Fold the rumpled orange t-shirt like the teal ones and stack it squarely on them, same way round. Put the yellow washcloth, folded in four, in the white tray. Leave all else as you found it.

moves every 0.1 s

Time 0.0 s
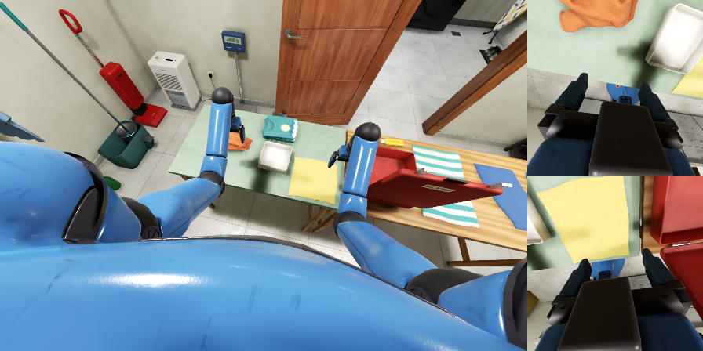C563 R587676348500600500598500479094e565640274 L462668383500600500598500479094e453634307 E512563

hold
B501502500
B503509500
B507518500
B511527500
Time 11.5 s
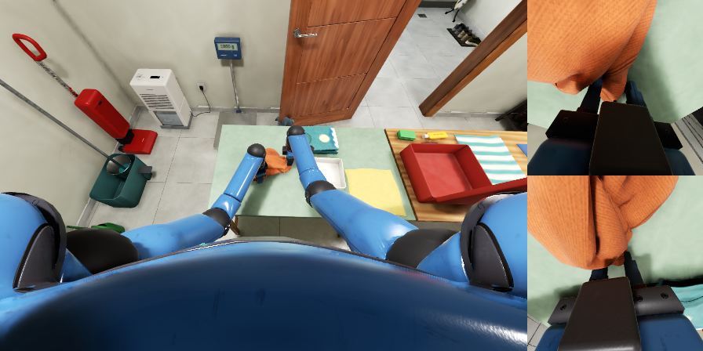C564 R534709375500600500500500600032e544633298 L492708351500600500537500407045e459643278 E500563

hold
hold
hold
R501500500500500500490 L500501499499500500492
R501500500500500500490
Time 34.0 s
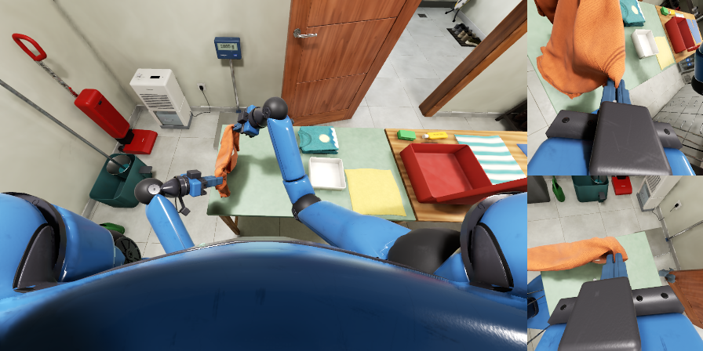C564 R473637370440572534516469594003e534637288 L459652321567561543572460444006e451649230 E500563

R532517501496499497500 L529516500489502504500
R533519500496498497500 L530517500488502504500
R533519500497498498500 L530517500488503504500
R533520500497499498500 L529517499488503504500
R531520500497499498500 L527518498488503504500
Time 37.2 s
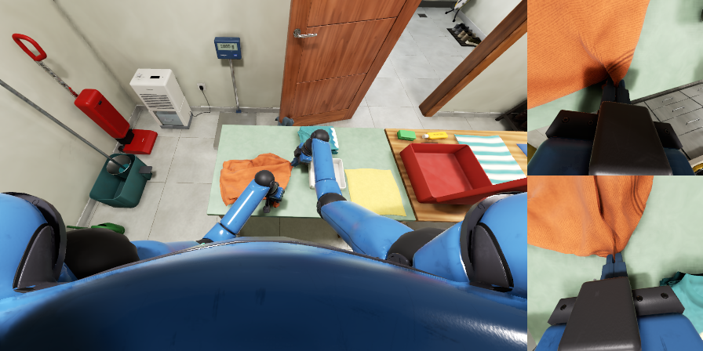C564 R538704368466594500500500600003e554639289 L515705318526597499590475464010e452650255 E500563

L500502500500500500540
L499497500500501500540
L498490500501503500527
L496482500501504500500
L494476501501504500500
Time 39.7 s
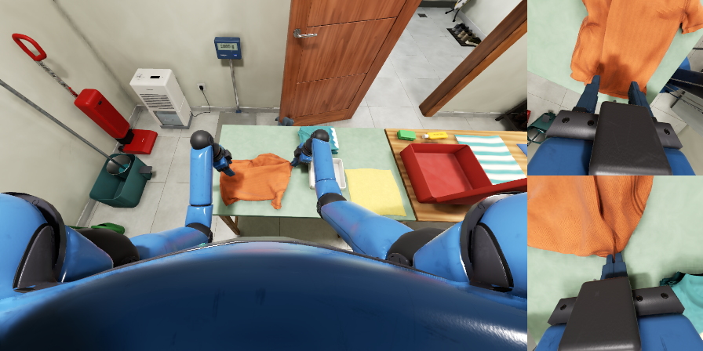C564 R538704368466594500500500600003e554639289 L461677347526596508527500404053e444648267 E500563

L495499503
hold
hold
R501501500500500500523
R501502500500500500540
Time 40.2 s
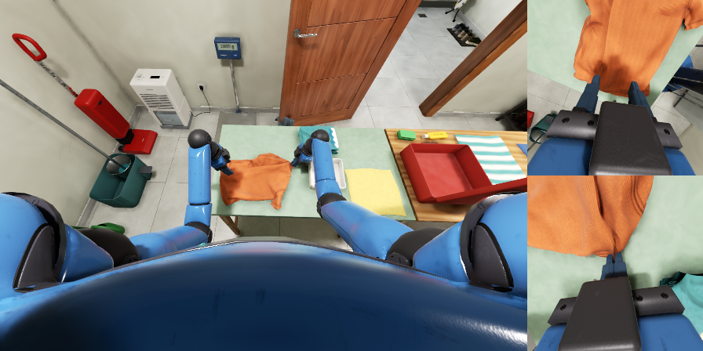C564 R539705368466594500500500600003e554639289 L459677348526596508525501403053e444647268 E500563

R500502500500500500540
R500500500501500500540
R500492499503501500531
R501482497505501500500
R501470495507501500500
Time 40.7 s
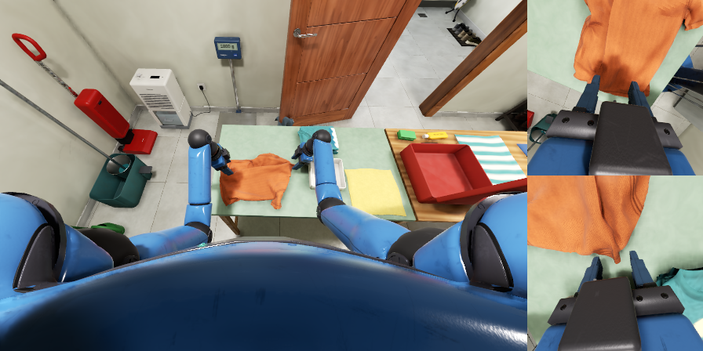C564 R539701368466594505501496600051e554641285 L459677348526596508525501403053e444647268 E500563

R501460493507501501500
R502456492506501501500
R502458493505501500500
R501467495504501500500
R501477496503500500500
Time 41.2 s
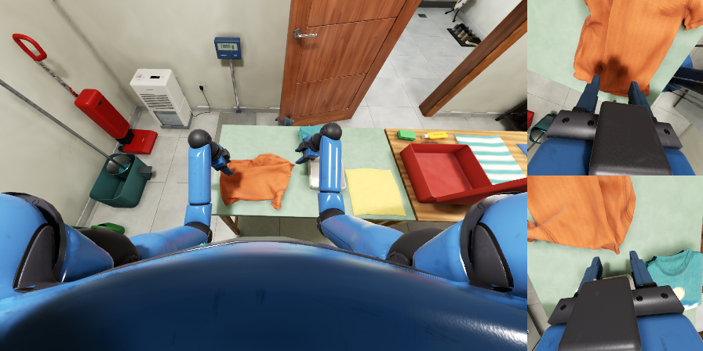C564 R540680364466593516504484599051e554644277 L459677348526596508525501403053e444647268 E500563

R500488498501500500500
hold
hold
hold
B502503500
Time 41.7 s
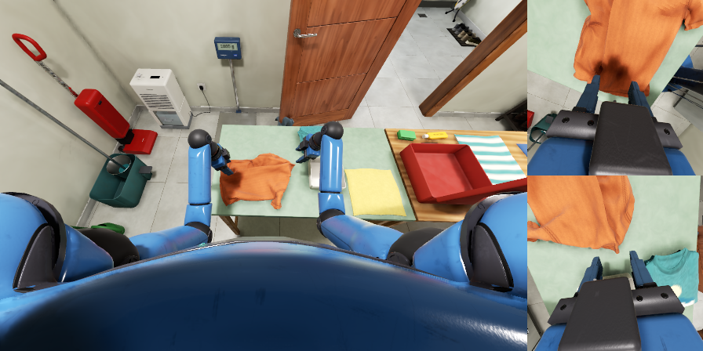C564 R540677364466592517504483598051e554644277 L459677348526596508525501403053e444647268 E500563

B509512500
B517522500
L496502503500500500500 B523530500
B525533500
B523531500
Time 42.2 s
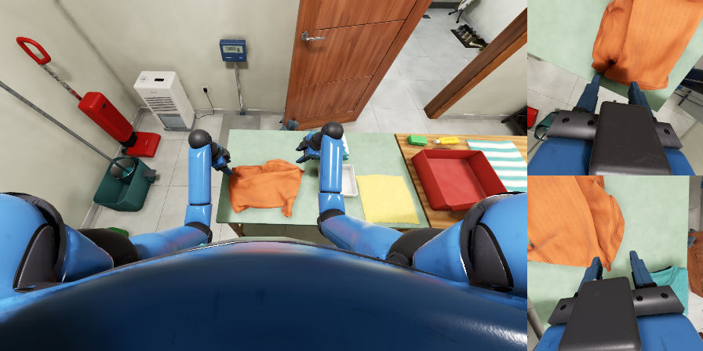C564 R540677363466593517503483599051e557644275 L460677348526596508525501403053e447647266 E500563

B517523500
B508512500
hold
hold
hold
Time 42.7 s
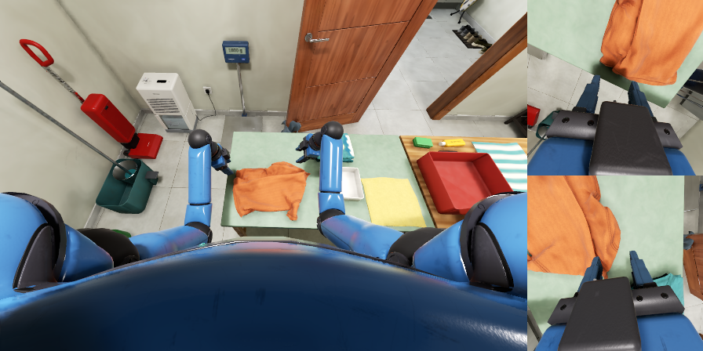C564 R539677364466592517504483598051e553644278 L459677349525596508525502403053e443647269 E500563

hold
hold
hold
hold
hold
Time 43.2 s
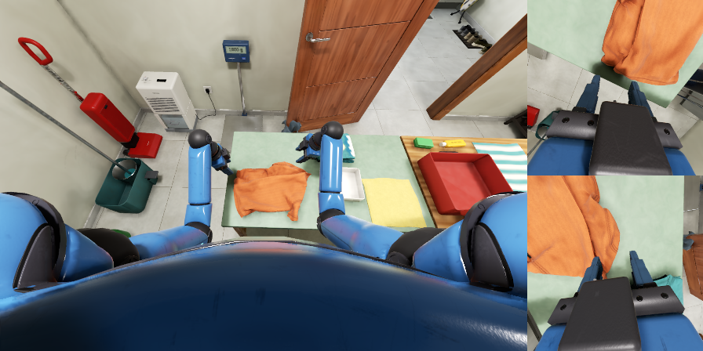C564 R540677363466593517503483599051e555644276 L460677348526596508525501403053e445647268 E500563

hold
hold
R499504501e500504500 L499504501e500504500
R499511501e500511500 L499511501e500511500
R499517500e500518500 L499518500e500518500
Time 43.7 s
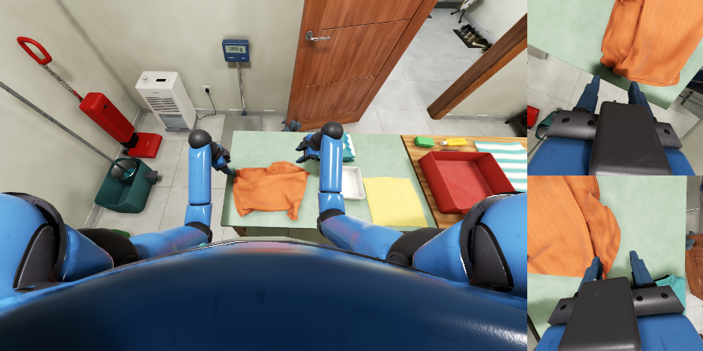C564 R540677364466593517504483598051e554643277 L459677348526596508525501403053e444646268 E500563

R500520499e500521500 L500520499e500521500
R501518499e500519500 L501518499e500519500
R501511500e500512500 L501511500e500512501
hold
hold
